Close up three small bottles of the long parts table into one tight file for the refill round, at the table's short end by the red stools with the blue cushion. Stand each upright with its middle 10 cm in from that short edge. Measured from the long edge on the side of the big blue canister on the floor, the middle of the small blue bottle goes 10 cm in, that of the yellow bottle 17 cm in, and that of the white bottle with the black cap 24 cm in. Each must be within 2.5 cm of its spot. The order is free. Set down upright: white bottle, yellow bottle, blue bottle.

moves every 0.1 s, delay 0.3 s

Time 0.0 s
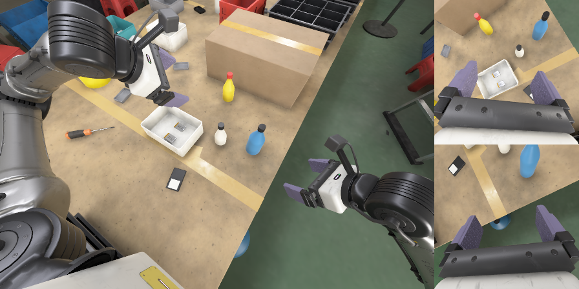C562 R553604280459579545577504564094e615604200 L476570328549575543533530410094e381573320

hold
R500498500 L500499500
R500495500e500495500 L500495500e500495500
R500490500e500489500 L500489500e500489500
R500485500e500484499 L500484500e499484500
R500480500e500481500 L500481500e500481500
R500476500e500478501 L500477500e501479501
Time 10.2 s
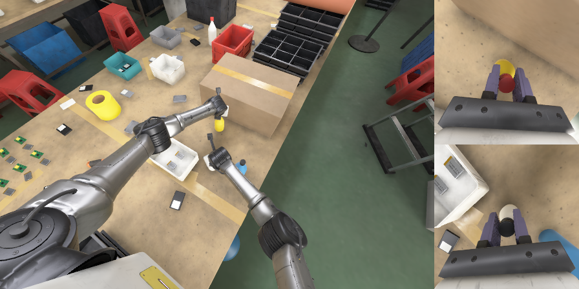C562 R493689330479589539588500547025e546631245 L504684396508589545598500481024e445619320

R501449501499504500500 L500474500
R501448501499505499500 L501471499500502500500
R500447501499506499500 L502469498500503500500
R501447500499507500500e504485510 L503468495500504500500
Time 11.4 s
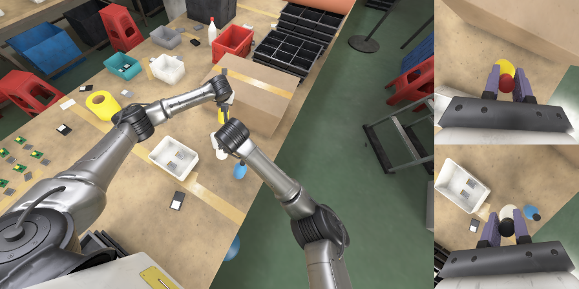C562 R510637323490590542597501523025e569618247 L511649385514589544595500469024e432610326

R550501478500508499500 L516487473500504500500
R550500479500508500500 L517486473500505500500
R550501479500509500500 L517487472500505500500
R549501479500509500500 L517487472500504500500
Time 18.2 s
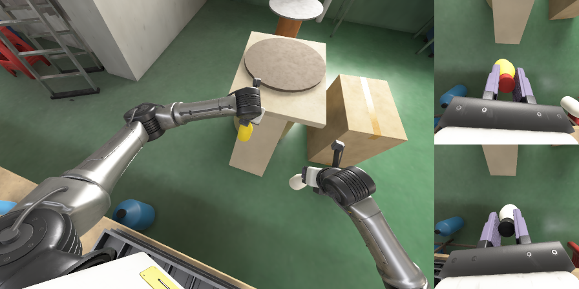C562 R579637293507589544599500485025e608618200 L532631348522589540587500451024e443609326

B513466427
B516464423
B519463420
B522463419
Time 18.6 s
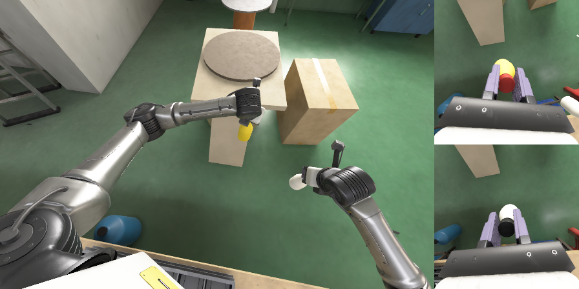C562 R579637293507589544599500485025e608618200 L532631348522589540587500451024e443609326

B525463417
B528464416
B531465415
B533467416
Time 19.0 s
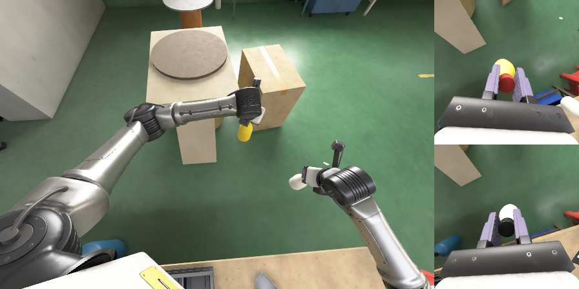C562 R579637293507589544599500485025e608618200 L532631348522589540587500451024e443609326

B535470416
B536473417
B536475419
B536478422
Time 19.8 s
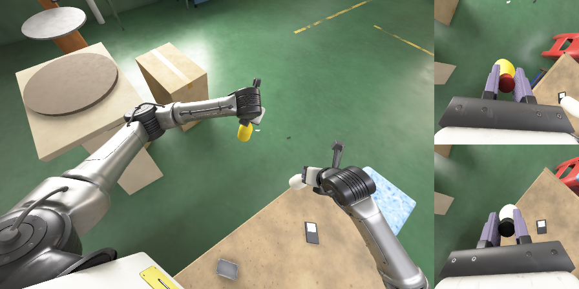C562 R579637293507589544599500485025e608618201 L532631348522589540587500451024e442609326

B528493439
B525495445
B523497450
B520498456
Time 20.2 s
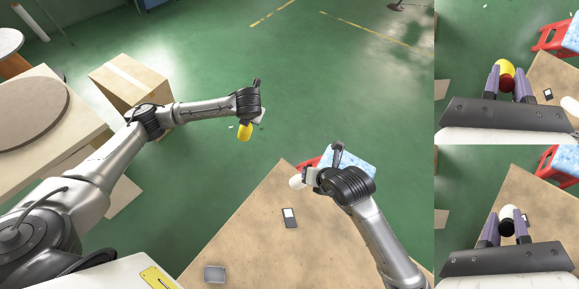C562 R580637293507589544599500485025e608618200 L533631348522589540587500451024e442609326

B517499462
B514500468
B511500474
B508500480
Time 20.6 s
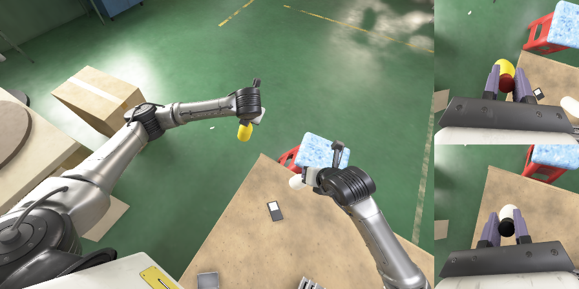C562 R579637293507589544599500485025e608618201 L532631348522589540587500451024e442609326

B505500487
B503500494
hold
hold
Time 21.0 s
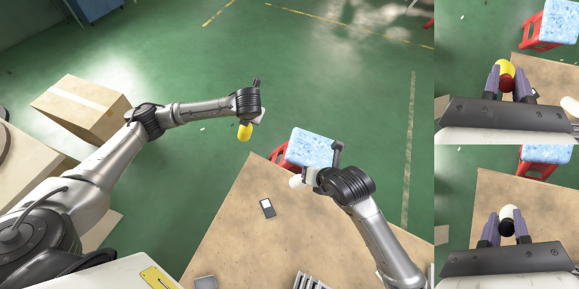C562 R579637293507589544599500485025e608618201 L532631348522589540587500451024e442609326

hold
hold
hold
R503508502
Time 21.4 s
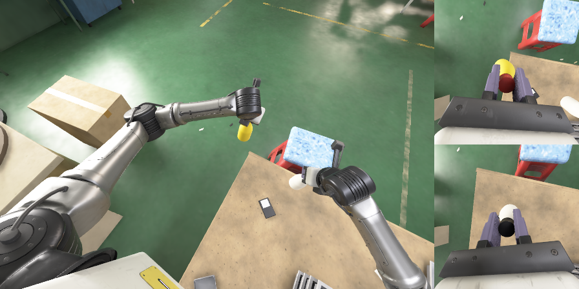C562 R579637293507590544599500485025e608618201 L532631348522589540587500451024e442609326

R507517505
R509526507500501500500
R511531509
R513538510500502500500
R515542510
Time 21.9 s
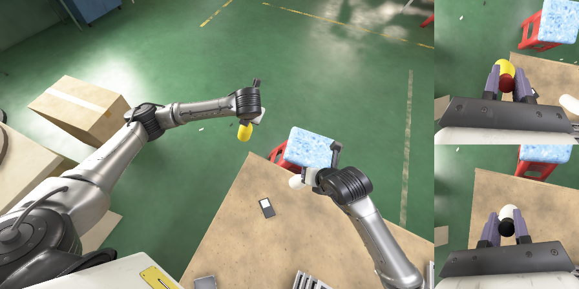C562 R581642294507589544599500484025e607620200 L532631348522589540587500451024e442609326

R513543509500501500500
R511541507500501500500
R508539505500502499500
R506537504
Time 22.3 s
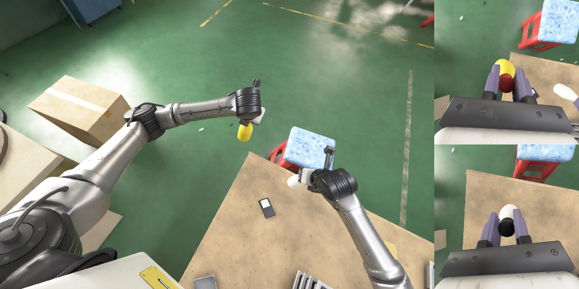C562 R587659299508590544598500482025e603625200 L532631348522589540587500451024e442609326

R504534503
R503530502
R502526500
R500523500
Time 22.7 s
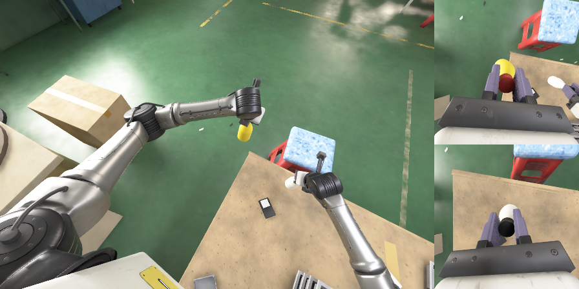C562 R590676301509590543598499480025e599630201 L532631348522589540587500451024e442609326

R500519500
R500516500
R500513500
R500510500
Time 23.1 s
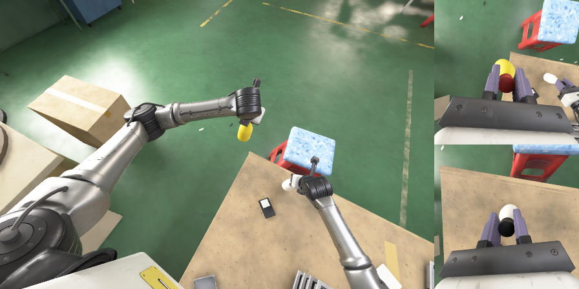C562 R591688301509590543598499480025e595633201 L532631348522589540587500451024e442609326

R500504500
hold
hold
hold
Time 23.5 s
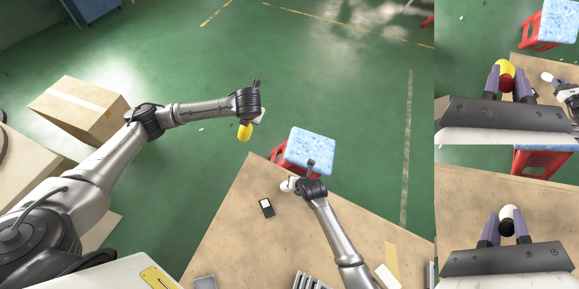C562 R591693301509590543598499481025e594634202 L532631348522589540587500451024e443609326

R500500500500500500539
hold
hold
hold
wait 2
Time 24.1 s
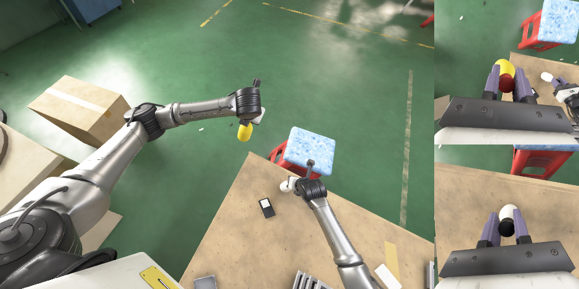C562 R591693301509590543598499481031e594634202 L532631348522589540587500451024e442609326

hold
hold
R500498500 L501501499
R500488500 L506505494500501500500
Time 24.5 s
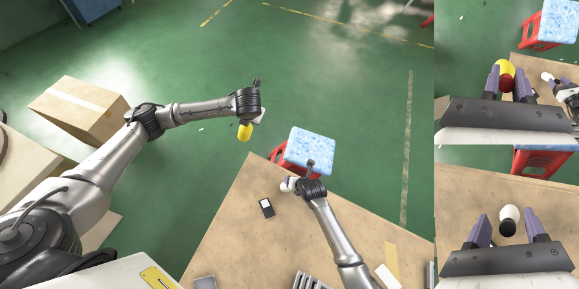C562 R591693301509590543598499480064e594634202 L532631348522589540587500451024e442609326

R501475500 L513509487500503500500
R501463499 L521514481500505500500
R501458497500501501500 L526518477500506500500
R505457486499503501500 L529522472499508500500
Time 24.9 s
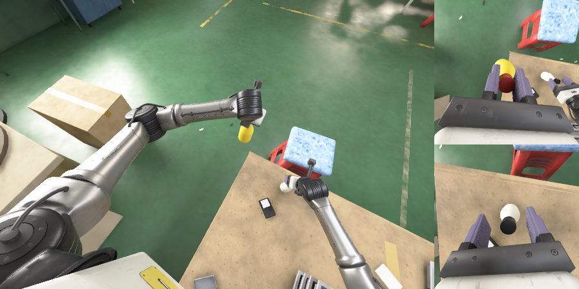C562 R591688301509590544598499480064e596633201 L535633346523589540586500450024e445610326

R509460474498506501500 L532524468499509500500
R512467463497508501500 L534525467500509500500
R514473457497508501500 L534525467500510500500
R515476455497508501500 L534525468500510500500
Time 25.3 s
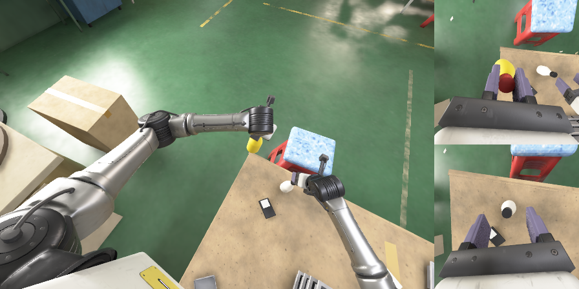C562 R593669295511590542597500476064e603627195 L547642334527589536580500440024e454614321

R515476455497509502500 L534525468500510500500
R514477457498509501500 L531527469500509499500
R513479460498508501500 L528529473501508499500
R511483466498506501500 L522532478501506499500
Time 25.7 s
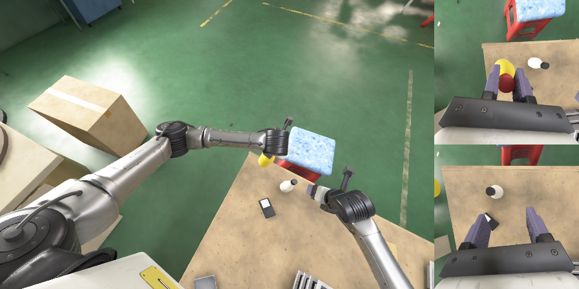C562 R599658276514592537593500463064e610621180 L562653320532589532571500429024e467618314

R509486475499504501500 L517533484500505500500
R505493486499502500500 L511533490
R501498495499501500500 L506531494
L502529497
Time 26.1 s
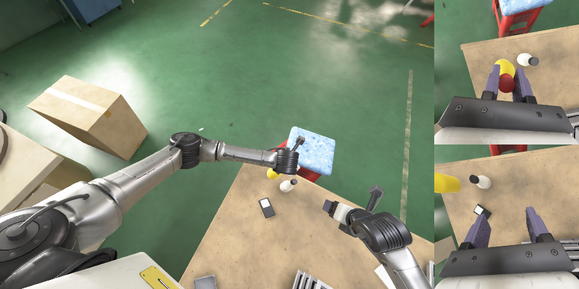C562 R603650263517593534590500456064e613615169 L572665311535589530564500423024e474622308

L501526499
L500522499
L499518500
L500514500
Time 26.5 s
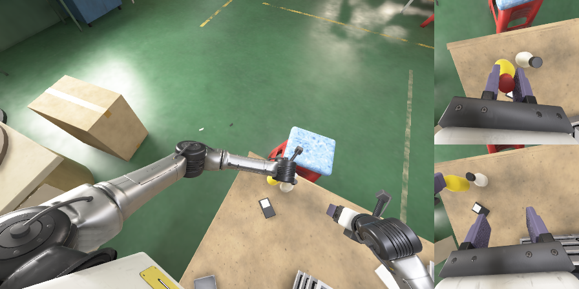C562 R604649261517593533589500454064e614612166 L575680308536589529563500422024e478627301

L500511500
hold
hold
hold
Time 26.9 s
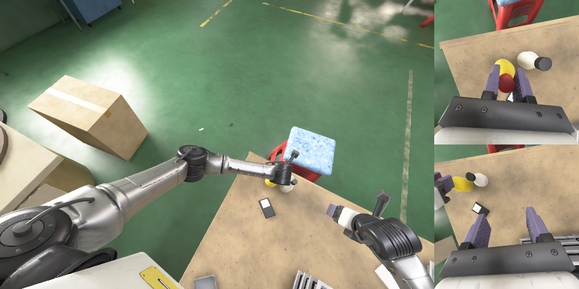C562 R604649261517593533589500454064e614612166 L575686308536589529563500422024e478629299

hold
L500500500500500500539
hold
hold
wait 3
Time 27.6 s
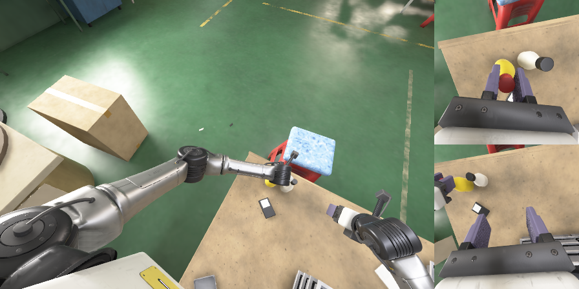C562 R604649261517593533589500454064e614612166 L574687308536589529563500422026e478629299

hold
hold
hold
hold
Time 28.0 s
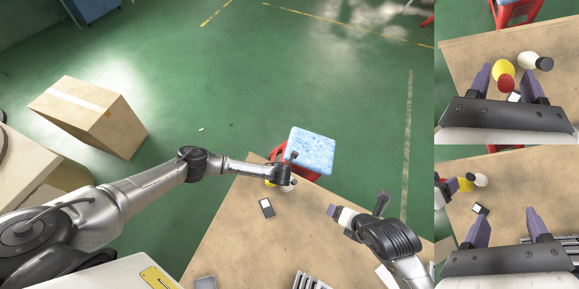C562 R604649261517593533589500454064e614612166 L574687308536589529563500422062e478629299

L500498500
L500489500
L500477501
L500466501e496493509
L497460501
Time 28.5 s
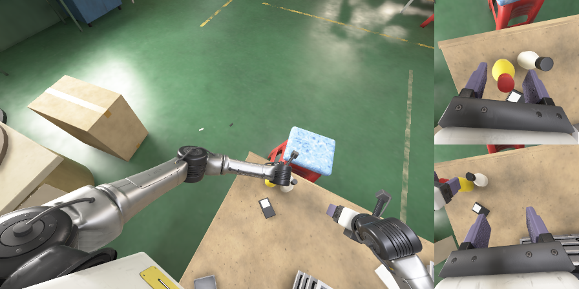C562 R604649261517593533589500454064e614612166 L574685308536589529563500422063e478628300

L486462504
L472469509
L460480514500499500500
L454489515499498500500
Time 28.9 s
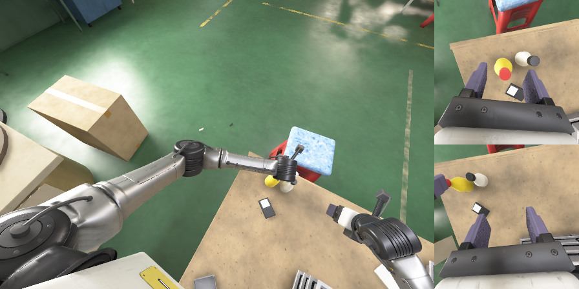C562 R604649261517593533589500454064e614612166 L572669309536589529563500422063e474625305

L452493515498497501500
L451494515498497502500
L452495515499497502500
L451495515499496502500
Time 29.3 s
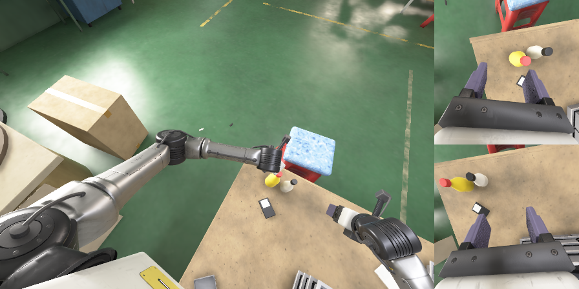C562 R604649261517593533589500454064e614612166 L553662315535589529565500424063e456624314

L451494515498496502500
L452494516498496501500
L452494516498496501500e454493503
L451494515498496502500
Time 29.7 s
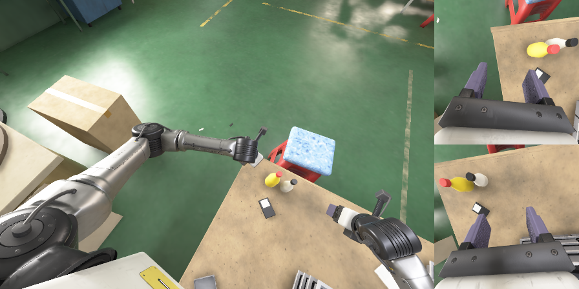C562 R604649261517593533589500454064e614612166 L532659321531590529568500427063e437621319

R500500500 L452494515499496502500
L452493515499496502500
L452493515498496502500
L452494515498496502500
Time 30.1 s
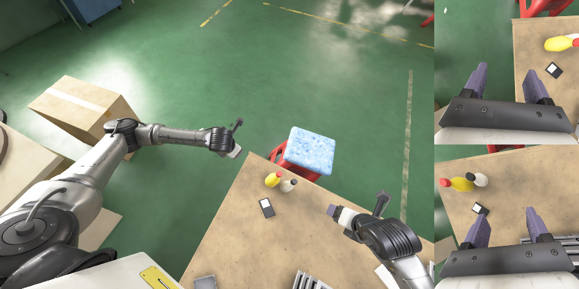C562 R604649261517593533589500454064e614612166 L514657327528591529572499431063e422618320

L455494514499497501500
L459494513499497501500
L466495511
L473496509500498501500
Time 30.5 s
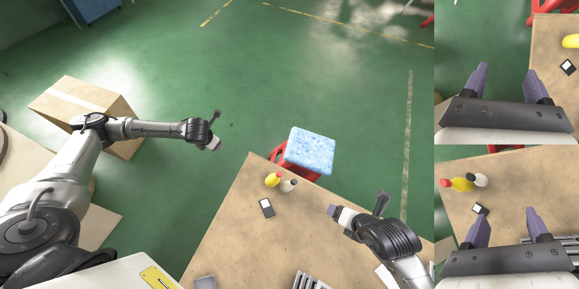C562 R604649261517593533589500454064e614612166 L491653334524593529576500435063e398608319

L485498505
hold
hold
hold
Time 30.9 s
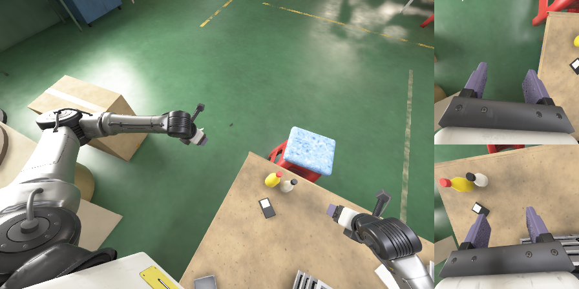C562 R604649261517593533589500454064e614612166 L479652338523593529578500438063e388601316

hold
B500500501
L500500500 B499500504
B497500509
B495499514
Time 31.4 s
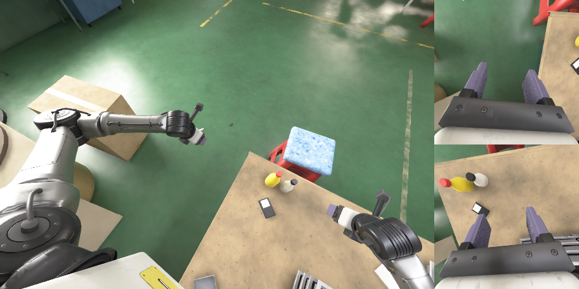C562 R604649261517593533589500454064e614612166 L479652338522593529578500438063e388601316

B494499519
B493500524
B491500529
B489500533
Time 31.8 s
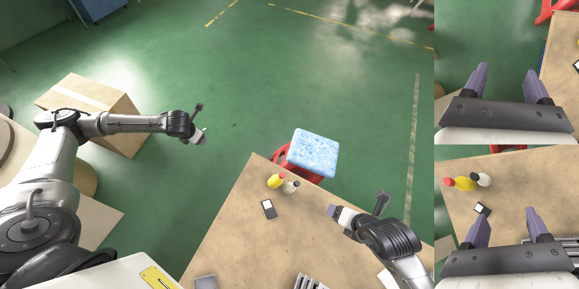C562 R604649261517593533589500454064e614612166 L479652338523593529578500438063e387601316

B487501537
B485501541
B482501546
B480502550
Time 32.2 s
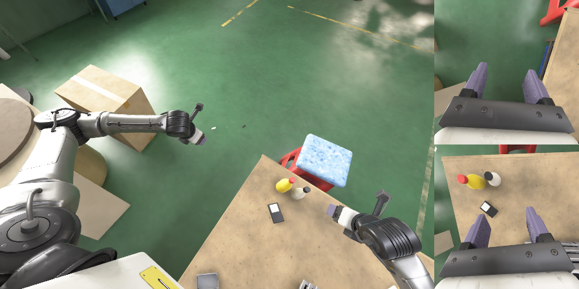C562 R604649261517593533589500454064e614612166 L479652338523593529578500438063e387601316

B477504554
B475505557
B472506561
B469509564
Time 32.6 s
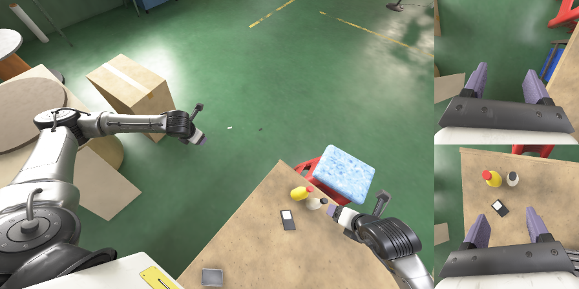C562 R604649261517593533589500454064e614612166 L479652338523593529578500438063e387601316

B467512567
B464514571
B462517574
B461520575
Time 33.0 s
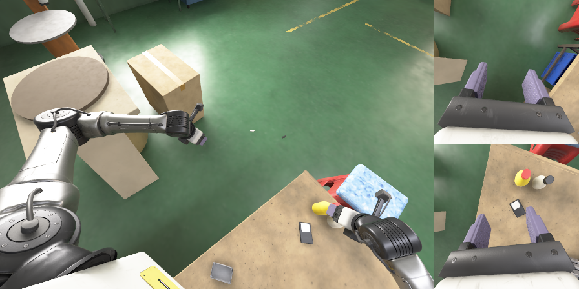C562 R604649261517593533589500454064e614612166 L479651338523593529578500438063e387601316

B460524577
B459528580
B459532582
B459536584
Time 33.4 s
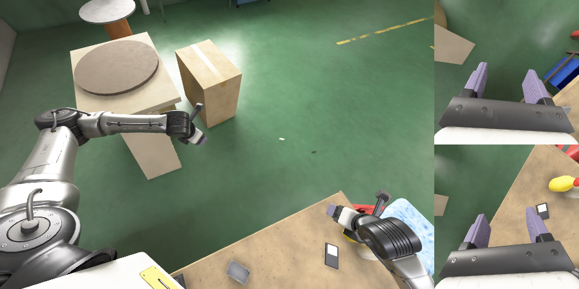C562 R604649261517593533589500454064e614612166 L479652338523593529578500438063e387601316

B460539584
B462543585
B464547586
B467549587
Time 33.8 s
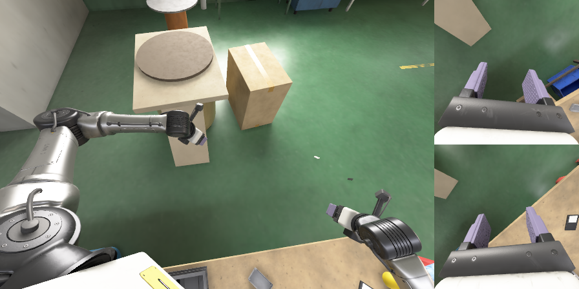C562 R604649261517593533589500454064e614613166 L479651338523593529578500438063e387601316

B470551587
B474553586
B478554585
B481554585
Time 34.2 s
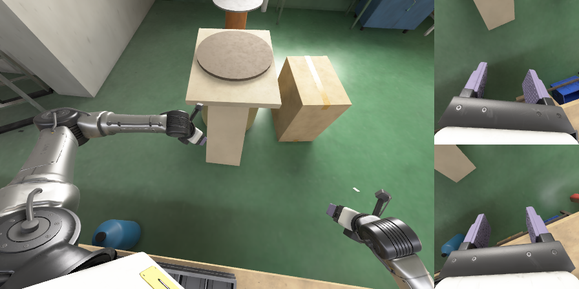C562 R604649261517593533589500454064e614613166 L479651338523593529578500438063e387601316

B485553585
B490552584
B494550582
B496549580
